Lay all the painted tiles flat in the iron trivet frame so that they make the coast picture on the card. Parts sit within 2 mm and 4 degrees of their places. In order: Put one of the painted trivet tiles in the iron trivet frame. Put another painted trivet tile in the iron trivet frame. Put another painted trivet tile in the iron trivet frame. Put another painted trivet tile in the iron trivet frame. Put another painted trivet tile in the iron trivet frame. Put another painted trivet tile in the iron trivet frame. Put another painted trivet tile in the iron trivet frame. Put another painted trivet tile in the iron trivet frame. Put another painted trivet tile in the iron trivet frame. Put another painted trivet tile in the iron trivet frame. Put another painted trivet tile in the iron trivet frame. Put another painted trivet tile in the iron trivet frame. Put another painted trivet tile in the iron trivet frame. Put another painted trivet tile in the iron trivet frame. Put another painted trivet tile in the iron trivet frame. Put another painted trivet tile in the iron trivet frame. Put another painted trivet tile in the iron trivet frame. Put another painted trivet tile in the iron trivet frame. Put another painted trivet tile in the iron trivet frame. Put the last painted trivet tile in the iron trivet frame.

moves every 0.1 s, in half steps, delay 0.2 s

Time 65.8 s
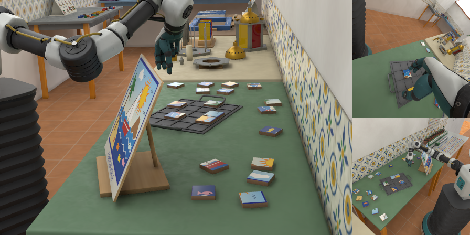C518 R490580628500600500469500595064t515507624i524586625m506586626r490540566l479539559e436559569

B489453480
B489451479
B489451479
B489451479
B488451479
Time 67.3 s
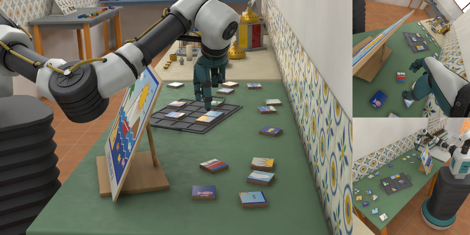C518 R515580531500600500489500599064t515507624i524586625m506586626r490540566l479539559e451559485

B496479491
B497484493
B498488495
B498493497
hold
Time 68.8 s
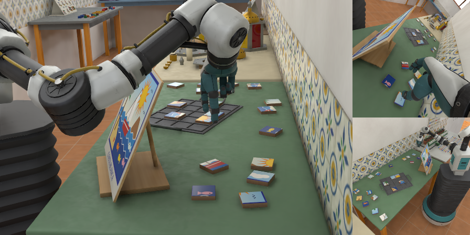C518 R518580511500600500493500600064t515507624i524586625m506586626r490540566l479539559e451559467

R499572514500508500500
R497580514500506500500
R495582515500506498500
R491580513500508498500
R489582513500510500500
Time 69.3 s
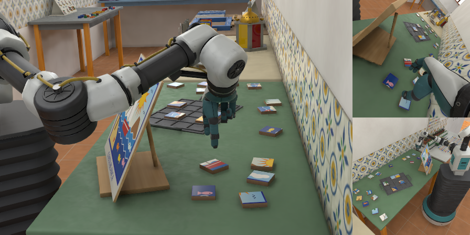C518 R518598514499600500497500600064t515507624i524586625m506586626r490540566l479539559e448562466

R487580511500510500500
R487578509500510500500
R488560505500506498500
R490540505500504498500
R494518503
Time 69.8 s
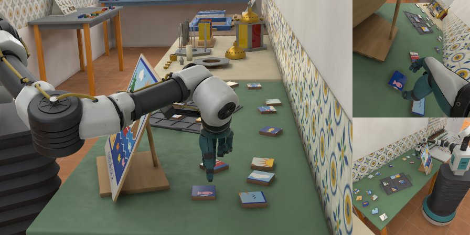C518 R516619517499600500506500600064t515507624i524586625m506586626r490540566l479539559e444568465

hold
hold
hold
R496516500
R496534498502502500500
R496538500
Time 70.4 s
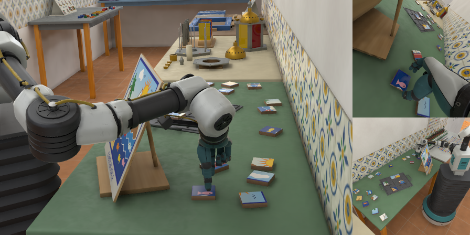C518 R515623517500600499507501600064t515507624i524586625m506586626r490540566l479539559e442570464

R498526500
R498512502
hold
hold
Rt500505500i500495500m500495500
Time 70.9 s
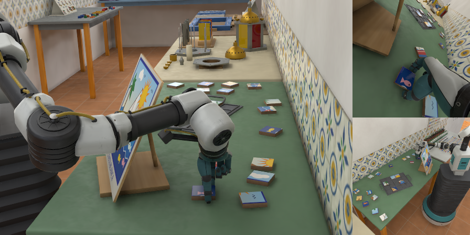C518 R515630517500600500508500600064t515507624i524586625m506586626r490540566l479539559e441576466

hold
Rt500505500i500495500m500495500
Rt500504500i500495500m500495500
Rt500504500i500495500m500495500
Rt500503500i500499500m500499500
Rt500509500i500498500m500498499r500500498l500500499
Rt501514499i499496500m500495499r500500497l500500497
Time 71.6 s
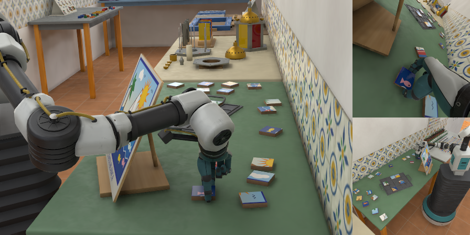C518 R515630517500600500508500600053t515511624i524579626m506579626r490540566l479539559e441576467

R496494500i499495499m500494498r500500497
R496480500t501514498i499492499m500492498r500500497l501500497
R498464500r500500497
R500444500500496500500r500500497l501501498
R500430500500494500500r500500497l500500498
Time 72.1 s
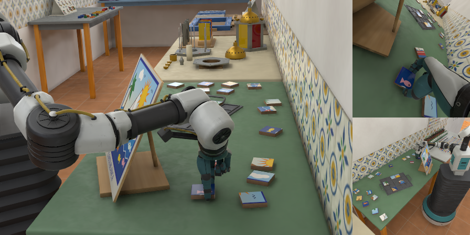C518 R515628517500600500508500600051t515513625i523580625m506580625r490540562l479539556e441574466

R500422500500492500500
R498422500500490500500r500501497l500500498
R496422500500490500500
R494422501500490500500
R491422507500492500500r500501499l500501499
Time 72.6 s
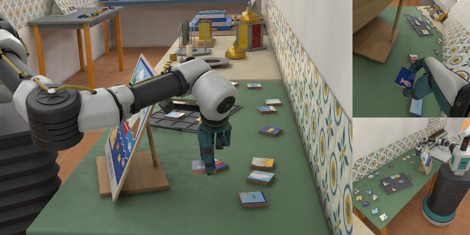C518 R515612517500600500501500600051t515513624i524579625m507580625r490541558l479540553e444564463

R487422513500492500500
R484424522500494500500
R485428526500494500500r499501499l500501499
R484442524
R490460517
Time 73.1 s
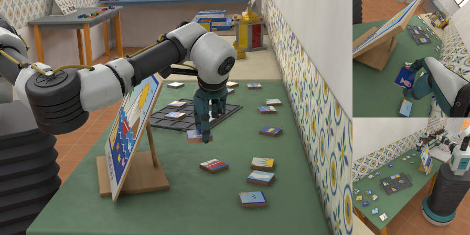C518 R513593520500600500495500600051t515513624i524579625m507580625r490542556l478541551e446556462

R493480509
hold
hold
hold
hold
B501502501
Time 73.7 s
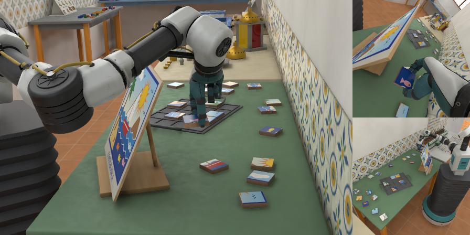C518 R512587522500600500493500600051t515513624i524579625m507580625r490542556l478542551e447556463

B502508505
B505518511
B507528517
B510537523
R497494508498498500500 B512545528
B514553532
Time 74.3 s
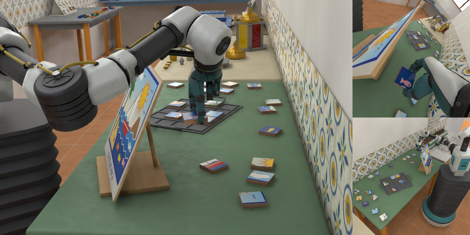C518 R511587532500600501491499600051t515513624i524579625m507580625r490542556l478542551e448556472

B515560536
B515564539
B516568542
B517571543
B518572544
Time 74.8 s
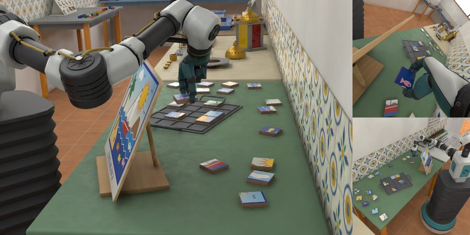C518 R505587577500600500478500598051t515513624i524579625m507580625r490542556l478542551e450557510

B517572544
B517569542
B516565539
B515560537
B513554534
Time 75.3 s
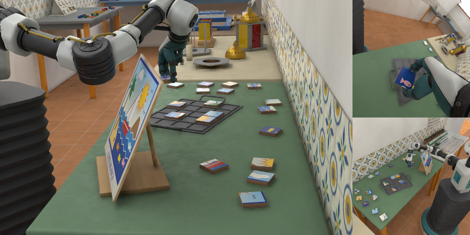C518 R490587633500600500464500593051t515513624i524579625m507580625r490542556l478542551e446557558

B512548530
B510540524
B508531518
B506520512
B503511507
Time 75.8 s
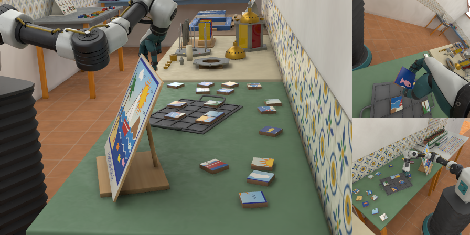C518 R473586673500600500453500588051t515513624i524579625m507580625r490542556l478542551e438557593

hold
hold
hold
hold
hold
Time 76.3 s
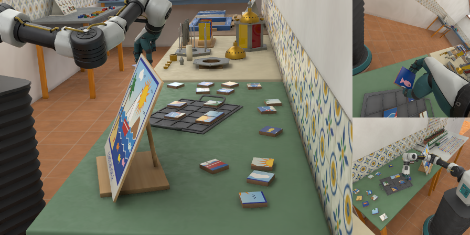C518 R470587680500600500451500587051t515513624i524579625m507580625r490542556l478542551e436556601

hold
hold
hold
R501512492500492500500
R505528485500484500500
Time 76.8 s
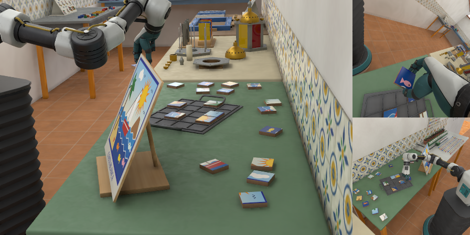C518 R469587681500600500451500587051t515513624i524579625m507580625r490542556l478542551e436557601

R508550475500476500500
R511560468500470500500
R511568462500468500500
R509568461500468500500t500514498i500493499m499493499r500501500
R508570458498468499500
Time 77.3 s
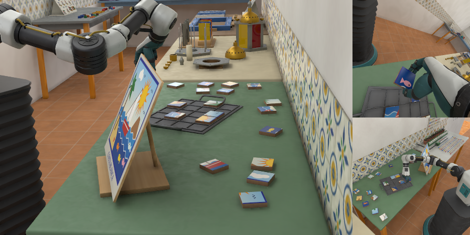C518 R471596676500600500439500579051t515513624i524579625m507580625r490542556l478542551e435562603

R506568458498468499500
R504568457500470500500
R503564461501472498500
R502550469499478497500
R500534481498486499500
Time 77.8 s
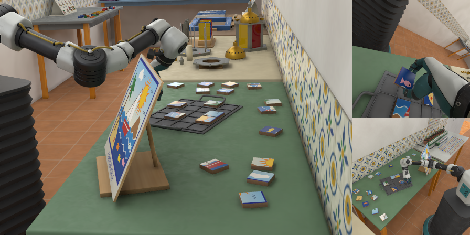C518 R474614666499600500419499559051t514513624i524579625m506579625r490543556l478542551e434572607

R497514490
R497502497500498500500
hold
hold
hold
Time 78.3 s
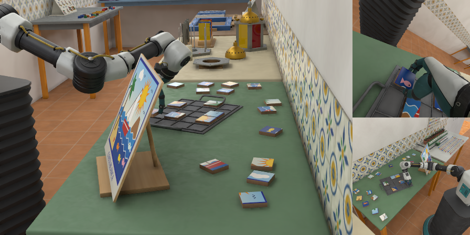C518 R475623661500600500413500550051t514513624i524579625m506579625r490543556l478542551e433576609

R496510501498502499500
R495522502497502501500
R495524502
R496514501
R496506499
R496502499t501511499i500495500m500495500
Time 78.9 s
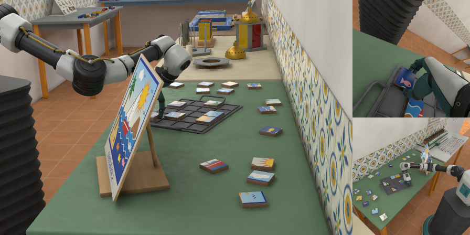C518 R475627662499600499413500550051t514513624i524579625m506579625r490543556l478542551e432579611

Rt500504500i500498500m500498500
Rt500499500i500501500m500501500
Rt500497500i500503500m500503500
Rt500495500i500505500m500505500
Rt500495500i500505500m500505500r500498504l500499504
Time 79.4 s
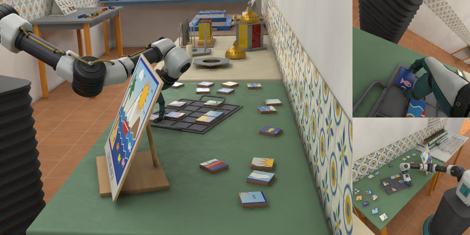C518 R475628661499600499414500550053t514512624i524580625m506580626r490543556l478542551e432580611

Rt500497500r500499503l500499503
Rr500498506l501498506
R498494499r500499504l501499503
R497478501500502500500r500500504l500500503
R496458505500504500500r500500502l500500502
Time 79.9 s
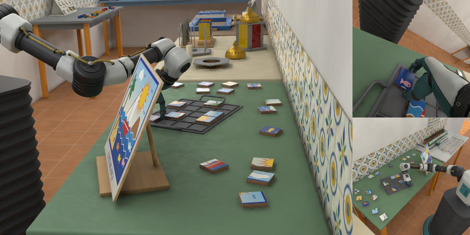C518 R475628662499600499414500550064t514507624i524586625m506586626r490541560l478540555e432580611

R496436518500512500500t501501500r500500502
R494420530501520498500r500500502
R491414539501528498500r500500502l501500501
R487412544501532498500
R486414546502536501500r500499501
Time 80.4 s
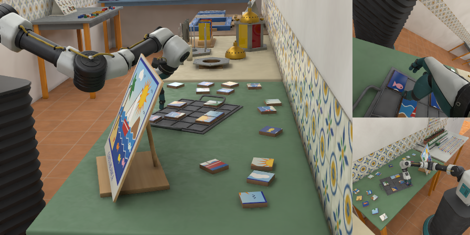C518 R475617665499600499418500557064t515507624i524586625m506586626r490541565l478539558e433574608

R484412545502536501500
R483414543500536500500
R480416540501536498500
R483434530501530498500
R487452519502520501500
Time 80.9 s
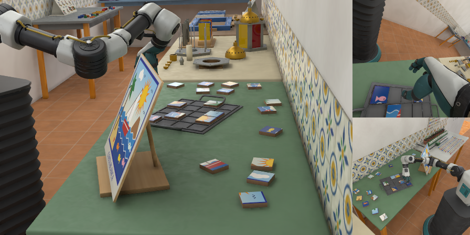C518 R472596676500600499438501579063t515507624i524586625m506586626r490540566l479539559e436563604

R492476510502510501500
hold
hold
R498496499
hold
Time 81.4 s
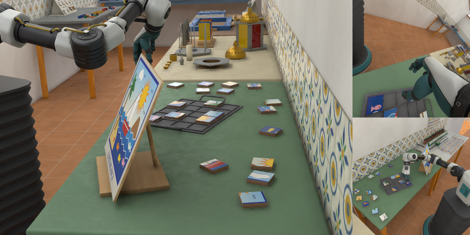C518 R469586681500600500451500587063t515507624i524586625m506586626r490540566l479539559e436557601

hold
B499497499
B497493497
B495488494
B494484492
B493481491
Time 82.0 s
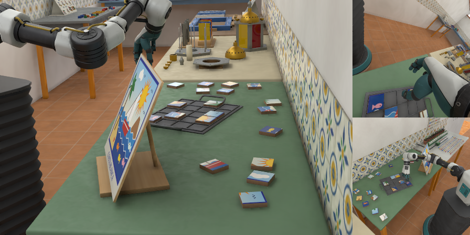C518 R470586679500600500452500588063t515507624i524586625m506586626r490540566l479539559e436557599

B492477490
B490474488
B489470486
B487468485
B486465484
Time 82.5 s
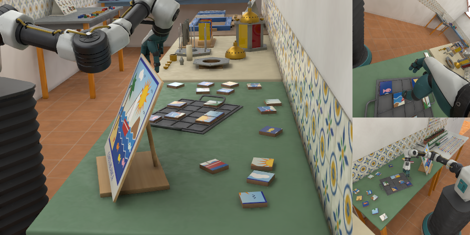C518 R478586663500600500455500589063t515507624i524586625m506586626r490540566l479539559e440557586

B485463482
B485460481
B484458480
B483456480
B482456479
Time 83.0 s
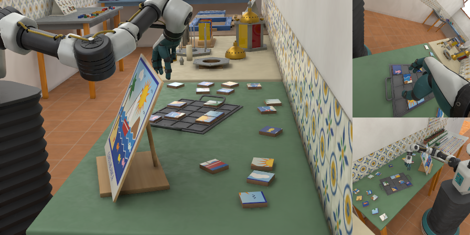C518 R488586636500600500460500592063t515507624i524586625m506586626r490540566l479539559e446557563

B482455478
B482454478
B482453478
B481453478
B482454478
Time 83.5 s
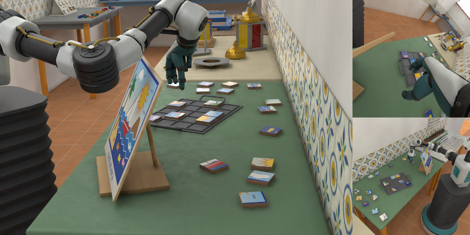C518 R499586602500600500468500595063t515507624i524586625m506586626r490540566l479539559e452557533

B482455479
B483456479
B483457480
B484459481
B485461482
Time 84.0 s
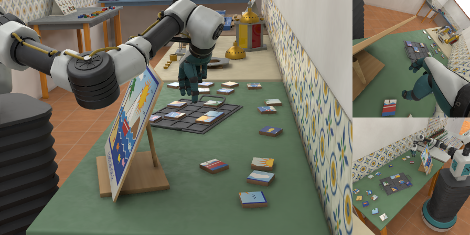C518 R508586568500600500475500597063t515507624i524586625m506586626r490540566l479539559e455557502

B486464483
B487466484
B488469485
B489472487
B490475488
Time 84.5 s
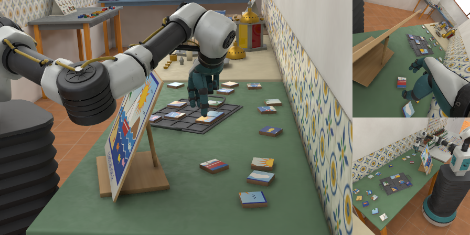C518 R513586539500600500481500598063t515507624i524586625m506586626r490540566l479539559e456557476

B492479490
B494483492
B495487494
B496490495
B498494497
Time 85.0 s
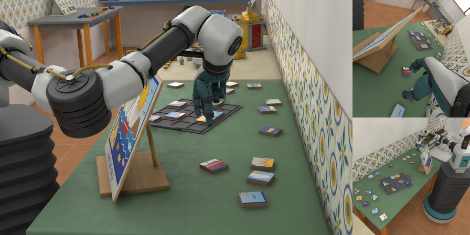C518 R515586522500600500484500599063t515507624i524586625m506586626r490540566l479539559e456557460

hold
hold
hold
hold
hold
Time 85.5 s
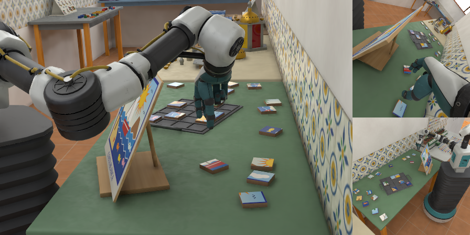C518 R515586519500600500485500599063t515507624i524586625m506586626r490540566l479539559e456557456

R510512494
R522528487500502500500
R537548481500504500500
R545558475
R549566473500504500500
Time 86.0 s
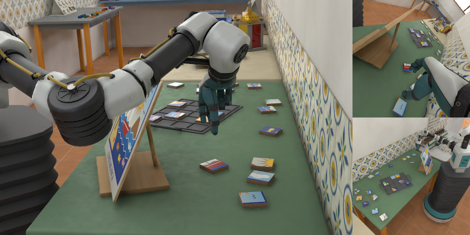C518 R518590517500600500486500599063t515507624i524586625m506586626r490540566l479539559e456560458

R549566473500506498500
R549568473498506498500
R547568473498506498500
R545570477498506498500
R539568479498506498500
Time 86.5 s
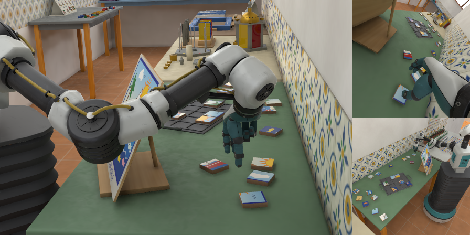C518 R531608510500600500490500600063t515507624i524586625m506586626r490540566l479539559e460574469

R528554485500506498500
R516534490
R506514494498502498500
hold
hold
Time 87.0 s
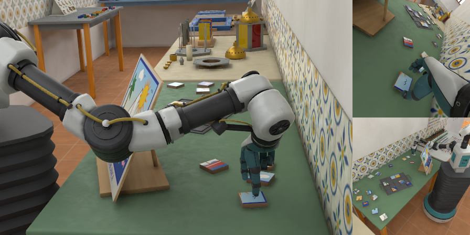C518 R540622506500600500495500600063t515507624i524586625m506586626r490540566l479539559e465579481

hold
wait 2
R496516498
R496534498502502500500
R496538498
R496526500
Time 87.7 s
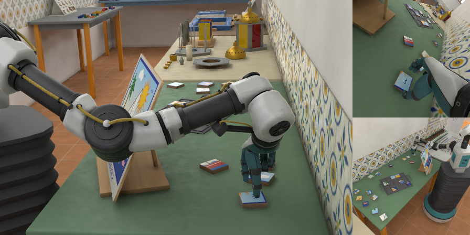C518 R540624506500600500495500600063t515507624i524586625m506586626r490540566l479539559e465580482

R496512502
hold
hold
Rt500505500i500495500m500495500
hold
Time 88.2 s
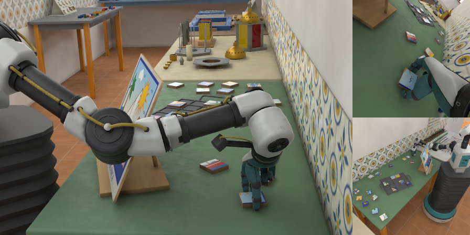C518 R540630506500600500496500600063t515507624i524586625m506586626r490540566l479539559e465582483

Rt500505500i500495500m500495500
Rt500504500i500495500m500494500
Rt500499500i500499500m500499500
Rt500505500i499498500m500498499r500500499
Rt500511499i499497500m500497499r500500497l500500498
Rt501515498i499495499m500495498
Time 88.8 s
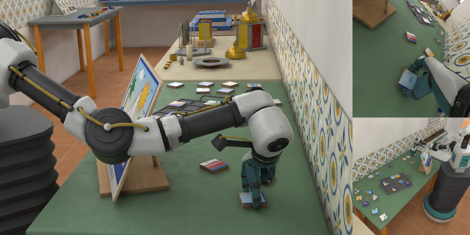C518 R540630506500600500496500600054t515511624i524580625m506580626r490540566l479539559e465582483

R496492500t501513499m500494499r500500497l501500497
R496478500t501513498i500492499m500492498r500500497
R496458498t500513499m500492499r500500497l501501498
R500436492500504500500r500500497l500500498
R504420486500510500500r500500497l500500498
